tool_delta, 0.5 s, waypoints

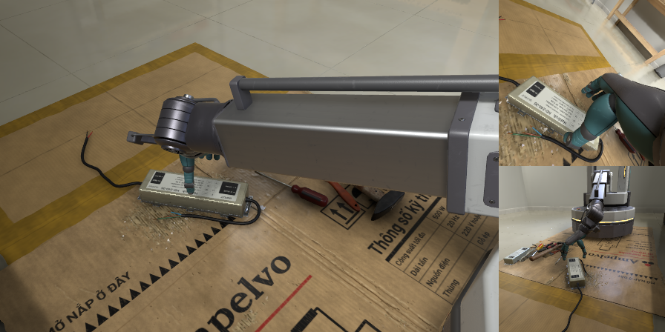R -107 559 587, -5 100 1, 18 0 98, 86, tips 14 -3 122, 21 98 121, 4 99 123, -13 98 120, -28 97 101. Camera 655, 0 68 73, 100 0 0

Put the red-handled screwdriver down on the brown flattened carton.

R452511502500499511474t501514500i500485503m500485500r500486500l501489504
